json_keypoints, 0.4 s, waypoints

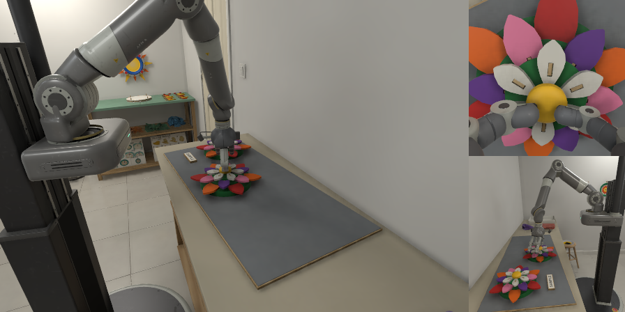R 487 226 88, 1 2 -100, 15 99 3, 16, tips 0 -21 156, 30 125 157, 0 18 158, -30 123 158. Base. Camera 362 -762 563, 15 91 -39, 98 -18 -3
{"arm": {"points": [486.2, 223.5, 208.1, 484.7, 208.7, 87.7, 489.9, 244.1, 88.6], "thumb": [0.0, -20.6, 155.8], "index": [30.3, 124.7, 156.8], "middle": [0.0, 18.4, 158.2], "ring": [-30.3, 123.3, 158.3]}, "base": [0.0, 0.0, 0.000]}

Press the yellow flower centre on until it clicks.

{"arm": {"points": [485.7, 224.5, 190.1, 484.9, 217.4, 69.9, 487.9, 237.5, 70.4], "thumb": [0.0, -16.1, 155.2], "index": [30.3, 117.2, 163.2], "middle": [0.0, 10.0, 155.6], "ring": [-30.3, 117.3, 163.3]}}
